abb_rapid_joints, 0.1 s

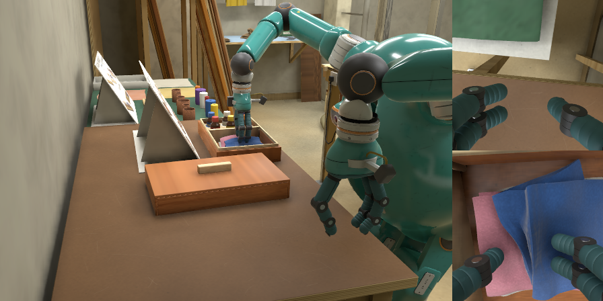R joints 119 97 -119 128 94 -64 -43, 360 -341 54, 0 -1 -100, -3 100 -1, 43, tips 0 -30 146, 12 30 147, -12 29 146. L joints 93 110 -76 118 -74 83 34, 365 426 152, 0 0 -100, 100 10 0, 36, tips 0 27 145, 12 -26 146, -12 -26 147. Torso joints 455. Base. Camera 675 993 502, -18 -92 -34, -98 19 0
T_ROB_R: MoveAbsJ [119.3,96.5,-119.2,127.8,94.0,-64.1,-42.6], vmax, fine, tool0;
T_ROB_R: g_MoveTo 42.6;
T_ROB_R: Set_thumb [0.0,-30.4,145.7];
T_ROB_R: Set_index [11.5,29.6,146.7];
T_ROB_R: Set_middle [-11.5,28.9,146.5];
T_ROB_L: MoveAbsJ [93.2,110.4,-76.4,117.7,-73.7,83.4,34.0], vmax, fine, tool0;
T_ROB_L: g_MoveTo 35.9;
T_ROB_L: Set_thumb [0.0,26.9,145.4];
T_ROB_L: Set_index [11.5,-26.2,146.2];
T_ROB_L: Set_middle [-11.5,-25.9,146.7];
Set_torso [454.7];
Set_base [0.0,0.0,0.0];

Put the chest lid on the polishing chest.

T_ROB_R: MoveAbsJ [119.9,97.6,-118.7,127.5,94.8,-65.3,-43.9], vmax, fine, tool0;
T_ROB_R: g_MoveTo 42.9;
T_ROB_R: Set_thumb [0.0,-31.0,145.5];
T_ROB_R: Set_index [11.5,30.0,146.9];
T_ROB_R: Set_middle [-11.5,29.3,146.8];
T_ROB_L: g_MoveTo 36.3;
T_ROB_L: Set_thumb [0.0,27.5,145.2];
T_ROB_L: Set_index [11.5,-26.9,146.3];
T_ROB_L: Set_middle [-11.5,-26.1,146.2];
Set_base [-0.1,-0.1,0.0];
